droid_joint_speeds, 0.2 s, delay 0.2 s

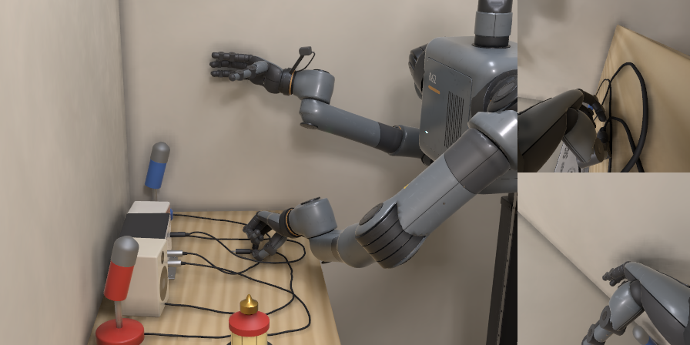R joints -24 31 14 135 -29 -32 144, 493 -430 393, 97 24 3, 23 -96 16, 96, tips 17 -13 122, 29 106 124, 6 107 125, -18 107 121. L joints 49 10 -94 78 -24 -34 48, 459 -247 5, 63 -14 -76, -7 97 -24, 7, tips 16 -30 107, 25 -63 109, 6 -44 75, -13 -40 66. Torso joints 683. Camera 693 1315 735, -15 -93 -32, -99 16 0

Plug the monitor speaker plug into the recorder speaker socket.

[0.00, 0.00, 0.00, -0.01, 0.00, 0.01, 0.00, 0.00, 0.000, 0.000, 0.000, 0.000, 0.000, 0.000, 0.000, 0.000, 0.000, 0.000, 0.000, 0.000, 0.00, -0.01, 0.00, -0.01, 0.00, 0.00, 0.00, 1.00, -0.005, -0.010, 0.000, -0.005, 0.010, 0.005, 0.000, 0.000, 0.000, 0.000, 0.000, 0.000, 0.000]
